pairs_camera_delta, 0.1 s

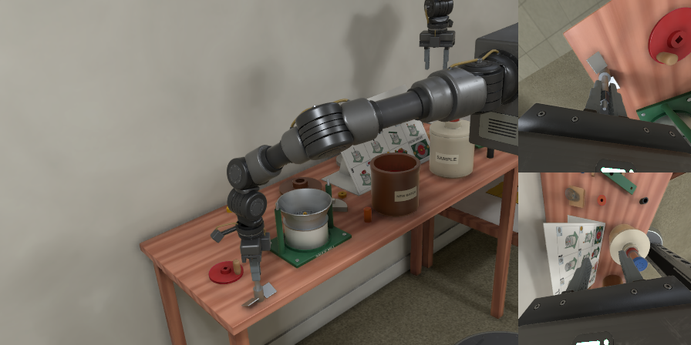R 626 -377 1896, 10 90 43, 87 13 -47, 50. L -7 259 1375, 10 90 43, 6 -44 90, 13. Base. Camera 1707, -11 -90 -43

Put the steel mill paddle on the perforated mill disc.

R: position x=+0 y=+0 z=+0 | L: position x=-1 y=-5 z=-2 rotation rx=+0.0 ry=+0.0 rz=+0.1 grip=-13
